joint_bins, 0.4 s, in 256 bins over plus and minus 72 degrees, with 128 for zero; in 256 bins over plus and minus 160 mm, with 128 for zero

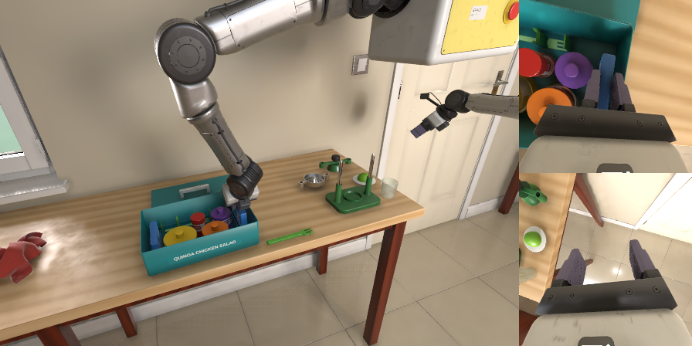R joints -43 14 17 124 43 -49 147, 238 -342 161, 61 21 -77, 32 -95 0, 70. L joints 31 77 -115 103 -55 -39 -41, 220 478 93, 62 -5 -79, -8 -100 0, 20. Torso joints 581. Base. Camera -473 706 568, 81 -36 -46, -43 -90 -5

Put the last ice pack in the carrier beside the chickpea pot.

128 128 128 128 128 128 128 190 125 123 129 121 126 127 133 43 128 128 128 128
